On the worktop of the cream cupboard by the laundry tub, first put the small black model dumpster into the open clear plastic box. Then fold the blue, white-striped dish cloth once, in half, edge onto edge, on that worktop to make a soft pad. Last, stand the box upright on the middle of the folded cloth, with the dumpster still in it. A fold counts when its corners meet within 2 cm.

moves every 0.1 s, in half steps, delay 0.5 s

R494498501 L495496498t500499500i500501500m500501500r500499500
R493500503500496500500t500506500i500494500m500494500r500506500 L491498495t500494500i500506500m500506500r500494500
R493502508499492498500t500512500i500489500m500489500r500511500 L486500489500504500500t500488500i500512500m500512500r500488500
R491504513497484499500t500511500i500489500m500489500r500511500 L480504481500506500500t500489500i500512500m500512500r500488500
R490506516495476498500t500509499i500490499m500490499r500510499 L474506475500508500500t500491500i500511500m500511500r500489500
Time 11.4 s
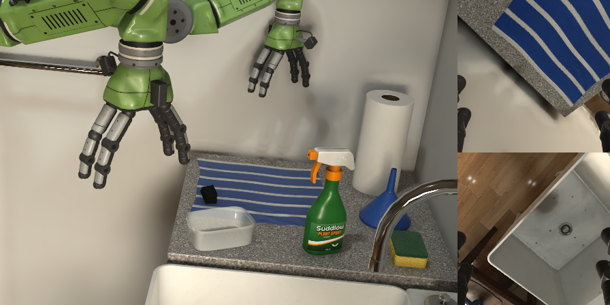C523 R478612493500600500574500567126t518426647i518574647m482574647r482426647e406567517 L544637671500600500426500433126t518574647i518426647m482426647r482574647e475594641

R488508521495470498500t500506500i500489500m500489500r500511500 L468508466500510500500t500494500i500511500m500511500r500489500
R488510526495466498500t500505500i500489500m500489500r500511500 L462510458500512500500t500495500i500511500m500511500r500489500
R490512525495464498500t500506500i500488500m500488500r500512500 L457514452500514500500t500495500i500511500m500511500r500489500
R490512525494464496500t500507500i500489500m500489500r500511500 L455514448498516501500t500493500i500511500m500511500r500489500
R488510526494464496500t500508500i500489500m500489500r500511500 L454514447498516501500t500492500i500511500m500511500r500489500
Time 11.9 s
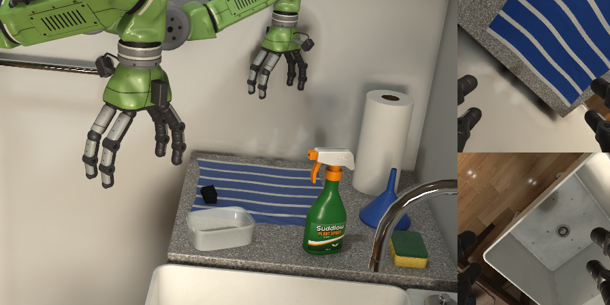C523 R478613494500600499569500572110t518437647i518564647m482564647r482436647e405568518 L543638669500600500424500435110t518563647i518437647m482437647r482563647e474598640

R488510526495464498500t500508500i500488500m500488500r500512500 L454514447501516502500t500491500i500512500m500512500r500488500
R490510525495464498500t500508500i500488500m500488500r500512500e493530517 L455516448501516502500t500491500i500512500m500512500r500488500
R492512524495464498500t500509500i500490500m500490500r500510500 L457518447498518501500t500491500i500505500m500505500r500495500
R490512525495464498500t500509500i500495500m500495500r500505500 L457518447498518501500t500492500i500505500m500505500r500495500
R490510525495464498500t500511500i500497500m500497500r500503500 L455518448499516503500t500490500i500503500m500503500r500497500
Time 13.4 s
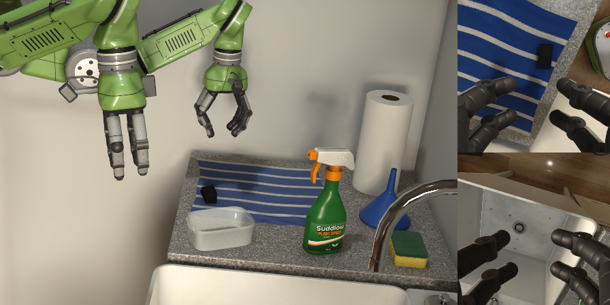C523 R473623514515598489473514595037t518471646i518524646m482524646r482476646e392588532 L510651628501600501404501473036t518528646i518476646m482476646r482524646e440617616

R492512524495464498500 L497498499
R489512523495464498500
R491510522494466496500
R492510524494466496500
R490510525495464498500
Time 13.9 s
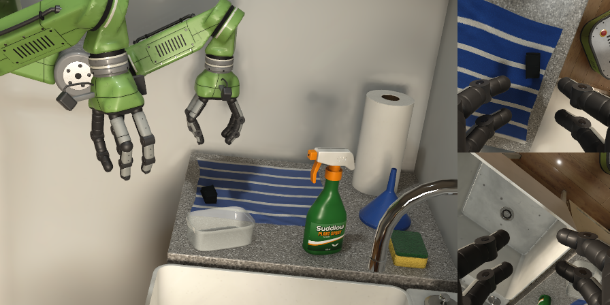C523 R471626521521597490443520580045t518469647i518530647m482530647r482470647e387593536 L507653623500600500402500479045t518530647i518469647m482469647r482531647e435618614

R490512525495464498500
R491512522495464498500
R491510522495464498500
R491510522495468498500
R492508520496470497500
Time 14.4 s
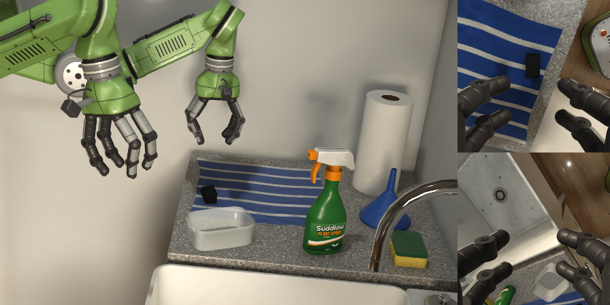C523 R470629527526596492422526557045t518469647i518530647m482530647r482470647e382597538 L507653623500600500402500479045t518530647i518469647m482469647r482531647e435618613

R494506514496476497500
R494504512497484499500
R495502507499492498500
Re496488502 Le488462499
R497498499500500500500
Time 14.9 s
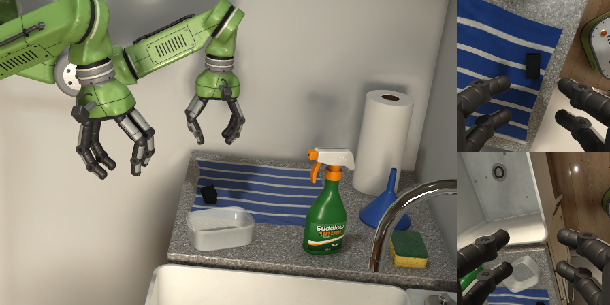C523 R468633534530595497408530524045t518469647i518530647m482530647r482470647e378601540 L507653623500600500402500478045t518530647i518469647m482469647r482531647e435618613

hold
hold
hold
hold
hold
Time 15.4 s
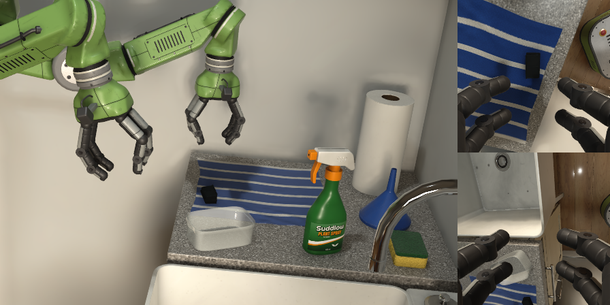C523 R468634536531595498406531514045t518469647i518530647m482530647r482469647e376602540 L507653623500600500402500479045t518530647i518469647m482469647r482531647e434615613

R494498501 L494496501
hold
hold
hold
hold
hold
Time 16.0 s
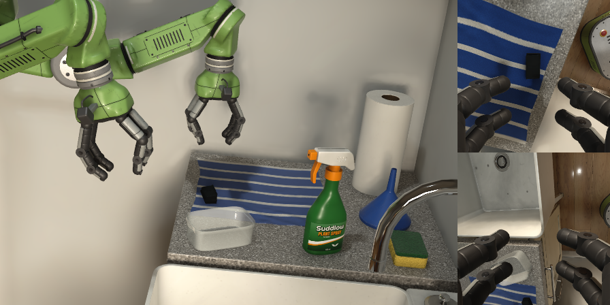C523 R468634536531595498406531514045t518469647i518530647m482530647r482470647e376601540 L507653623500600500402500478045t518530647i518469647m482469647r482531647e434614613

R496508500e500504500 L497508499e504512500
R496524500e498518501 L497524499e503526501
R496540500e500532500 L496538500e500536500
R497540499e500536500 L496538502e500538500
R498534501e502534499 L498534501e503536501
R498530501e503534501 L498530501e503534501
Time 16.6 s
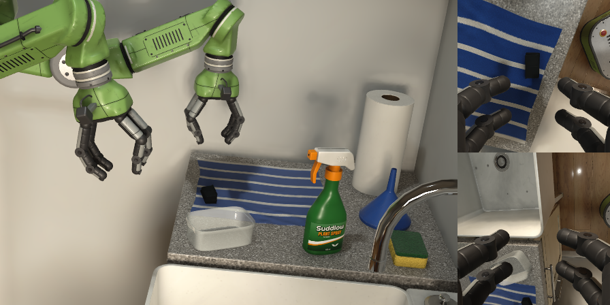C523 R468634536531595498406531514045t518469647i518530647m482530647r482469647e376601540 L506653623500600500402500478045t518530647i518469647m482469647r482531647e433613613

R496534502e502536499 L497534499e502536499
R496534500e502536499 L496534500e502536499
R496532500e502534499 L496532500e503534501
R497530499e502532499 L498528501e503532501
R497520499e504526500 L498520501e505526502
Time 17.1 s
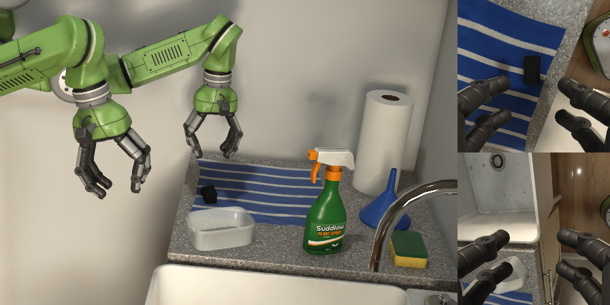C523 R468643536531595498406531514045t518469647i518530647m482530647r482469647e375609540 L506661623500600500402500478045t518530647i518469647m482469647r482531647e433622613

Re506514499 Le504512500
hold
hold
Re503500501 Le503502501
hold
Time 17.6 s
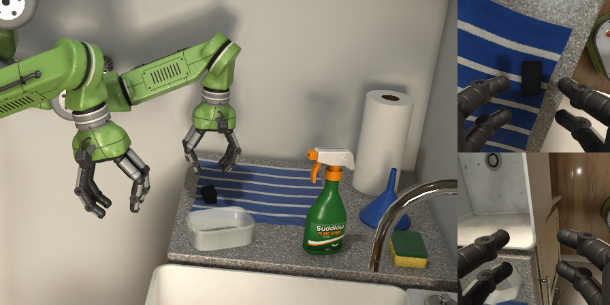C523 R468653536531595498406531514045t518469647i518530647m482530647r482469647e375619541 L506672623500600500402500478045t518530647i518469647m482469647r482531647e433632613

L497504499
L498514501
L500528500500498500500
L500540500500496500500
L498544501
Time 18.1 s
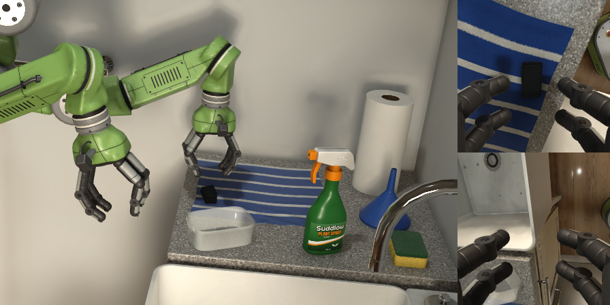C523 R468654536531595498406531514045t518469647i518530647m482530647r482469647e375620540 L506673624500600500402500478045t518530647i518469647m482469647r482531647e433634613

L496538502
L498528501
L497520499
L497512499
L496506500
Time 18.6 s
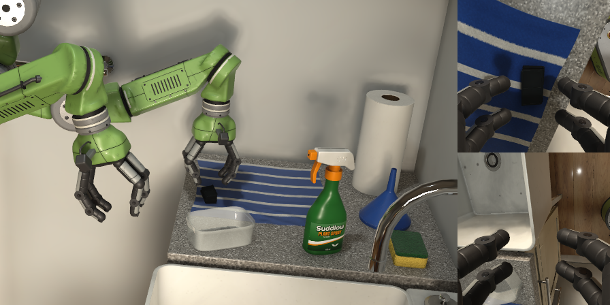C523 R468654536531595498406531514045t518469647i518530647m482530647r482469647e375621540 L507678623500600500403500477045t518530647i518469647m482469647r482531647e434638613

hold
hold
L498498501
Lt500495500i500505500m500505500r500495500
hold
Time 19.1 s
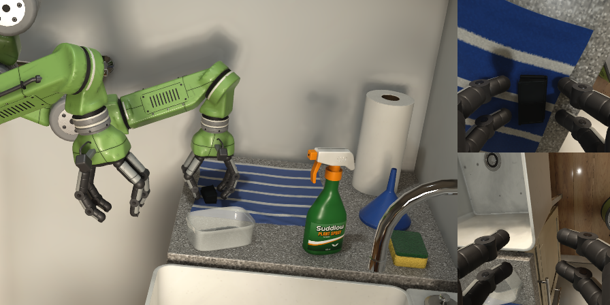C523 R468654536531595498406531514045t518469647i518530647m482530647r482469647e375621540 L507687623500600500403500477045t518530647i518469647m482469647r482531647e433643613

Lt500495500i500505500m500505500r500495500
Lt500495500i500505500m500505500r500495500
Lt500495500i500505500m500505500r500495500
Lt500495500i500505500m500505500r500495500
Lt500495500i500505500m500505500r500495500
Lt500495500i500505500m500505500r500495500
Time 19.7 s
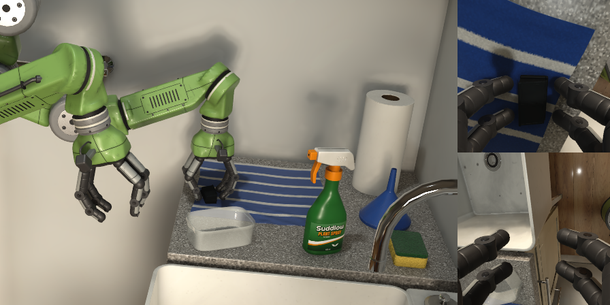C523 R468654536531595498406531514045t518469647i518530647m482531647r482469647e375621540 L507687624500600500403500477037t518526647i518473647m482473647r482527647e433643613

Lt500499500i500502500m500505500r500495500
Lt500497499i500504499m500503499r500497499
Lt500493497i500510496m500509496r500491496
Lt500488496i500516494m500515494r500485494
L497492499t500487495i500517493m500517493r500483493
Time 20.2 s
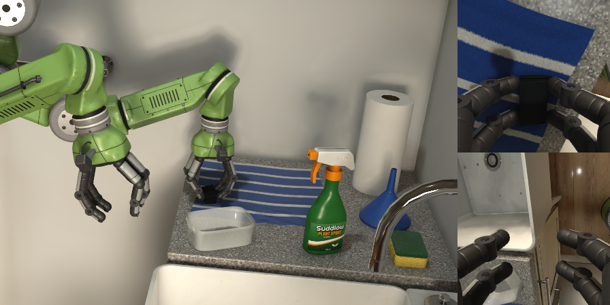C523 R468654536531595498406531514045t518469647i518530647m482530647r482469647e375621540 L507687624500600500403500477024t518519647i518479647m482479647r482520647e433643613

L497478499i500516494m500516494r500484494
L497460499
L499442494500496500500
L501436475500492500500
L504446449500492500500
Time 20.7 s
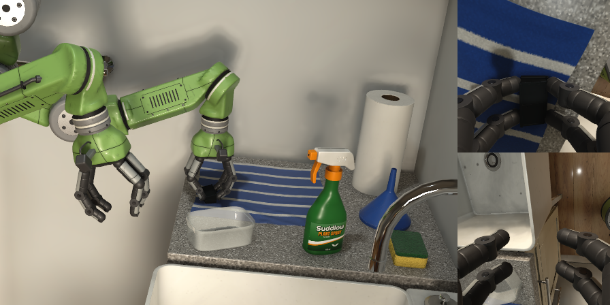C523 R468654536531595498406531514045t518469647i518530647m482531647r482469647e375621540 L507687624500600500403500477021t518518647i518481646m482481646r482519646e433643613

L507464423500492500500
L511482408500492500500
L511492404500492500500
L511496404498492501500
R496498502 L509496409497492499500
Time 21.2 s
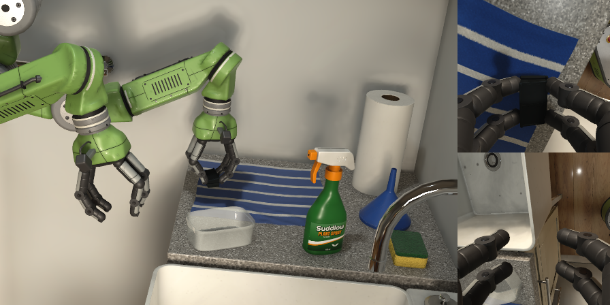C523 R468654536531595498406531514045t518469647i518530647m482531647r482469647e375621540 L508674620500600500404500473021t518518646i518481646m482481646r482518646e434637613

L508496419499494498500
L505496436499494498500
L503496456
L501498475
hold
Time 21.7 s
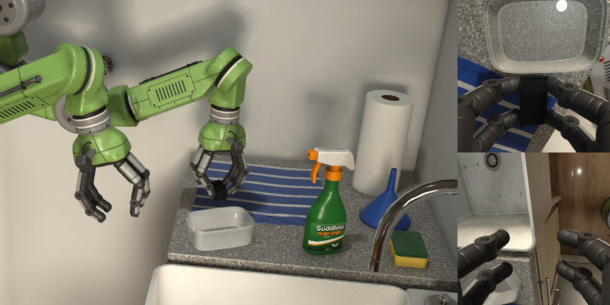C523 R468654536531595498406531514045t518469647i518530647m482531647r482469647e375621540 L511671594499600500406500466021t518518646i518481646m482481646r482518646e439634605

hold
hold
hold
L497512499
L497528499e498516501
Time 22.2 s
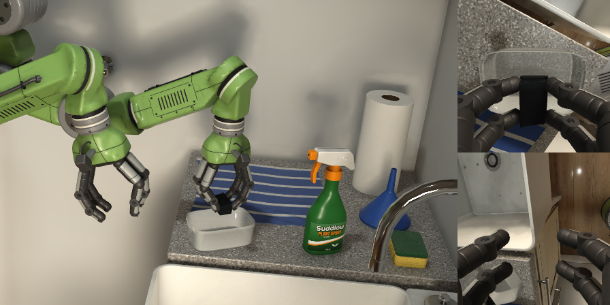C523 R468654536531595498406531514045t518469647i518530647m482530647r482469647e375621541 L513671581500600500407500463021t518518646i518481646m482481646r482518646e443635599

Re502498499 L497542499e496524502
L497550499
L498544501
L498530501
L496522500
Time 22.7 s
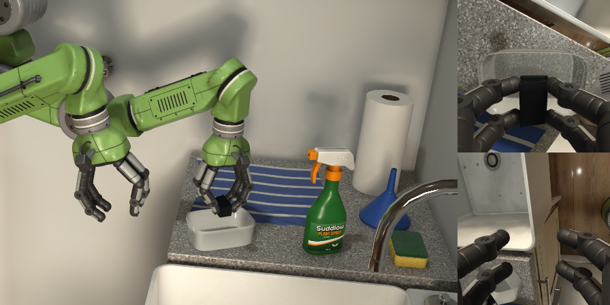C523 R467654536531595498406531514045t518469647i518530647m482531647r482469647e375621541 L513672581500600500407500463021t518518646i518481646m482481646r482518646e443636599

L496516500
L496510500
hold
hold
hold
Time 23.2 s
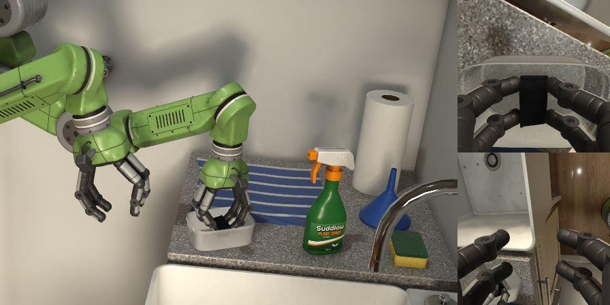C523 R468654536531595498406531514045t518469647i518530647m482531647r482469647e375620541 L513684581500600500407500463021t518518646i518481646m482481646r482518646e441643599

Lt500494498i500508498m500508498r500492498
Lt500499500i500501500m500501500r500499500
Lt500501500i500499500m500499500r500501500
Lt500502500i500499500m500499500r500502500
Lt500502500i500498500m500498500r500502500
L498498501t500503500i500497500m500498500r500503500
Lt500509500i500492500m500492500r500508500
hold
Li500495500
hold
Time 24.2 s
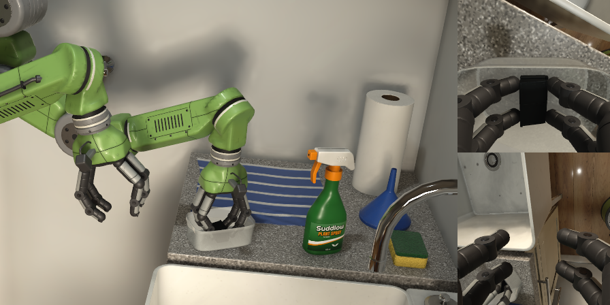C523 R468654536531595498406531514045t518469647i518530647m482530647r482469647e375620541 L513686581500600500407500463024t518519647i518479647m482480647r482520647e441645599

hold
hold
L497488499
L497472499
L496452502
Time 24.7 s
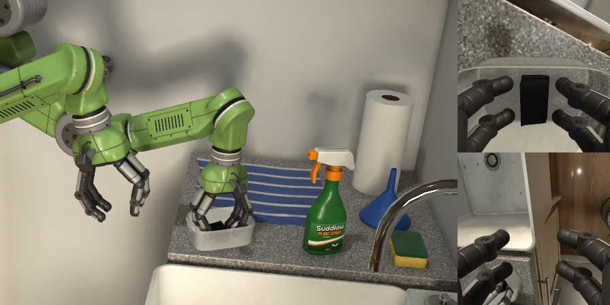C523 R468654536531595498406531514045t518469647i518530647m482530647r482469647e375620541 L513686581500600500407500463042t518529647i518471647m482472647r482528647e441645599

L495432504
L493432528501504497500
L486454564502508490500e475478523
Re500498500 L482476591502512486500e455498535
L481488603503514483500e450514535
L480496605505514482500e451522532
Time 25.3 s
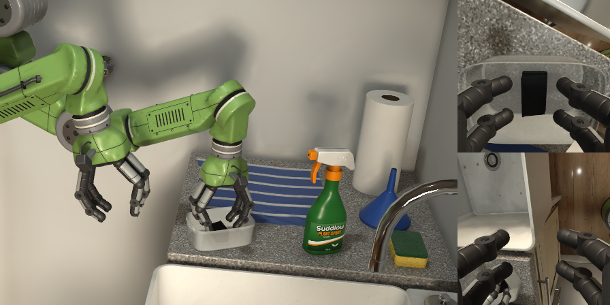C523 R468654536531595498406531514045t518469647i518530647m482531647r482469647e375620541 L513681581500600500407500463042t518529647i518471647m482471647r482529647e442642599

L481498604505514482500e453520531
L481496604505512482500
L482496606505512482500
L480498607503514483500
L479500608503514483500
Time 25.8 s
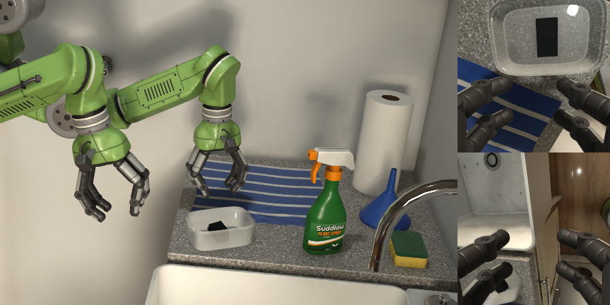C523 R468654536531595498406531514045t518469647i518530647m482531647r482469647e375620541 L511670596509600500405508469042t518529647i518471647m482471647r482529647e433638606

L477504604505512482500
L473512602505512482500
L468522600505514482500
L463532598504514480500
L463536589505512482500
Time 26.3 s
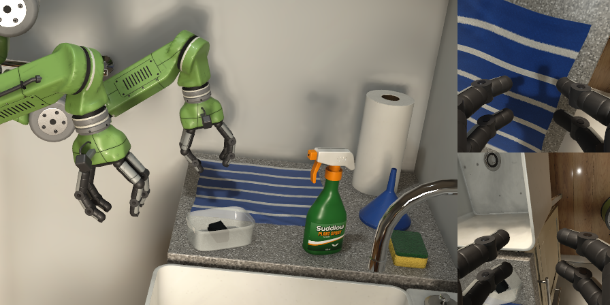C523 R468654536531595498406531514045t518469647i518530647m482530647r482469647e375621540 L506669628528596501405527484042t518529647i518471647m482471647r482529647e422644613

L464536577504510485500
L471532560503508488500
L480524541503506492500
L486512522502502495500
L493502508
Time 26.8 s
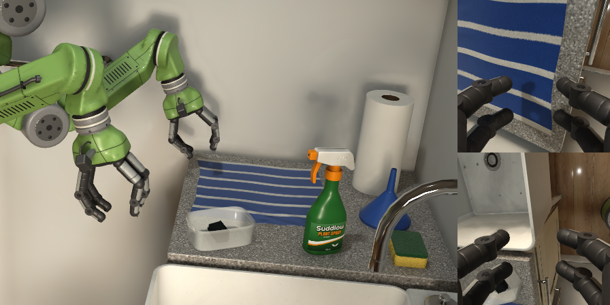C523 R468654536531595498406531514045t518469647i518530647m482531647r482469647e375621540 L499674656544590498410544497042t518529647i518471647m482471647r482529647e414650617

hold
hold
hold
L501508497500492500500t500505500i500495500m500494500r500505500
L505518493500484500500t500511500i500489500m500489500r500511500
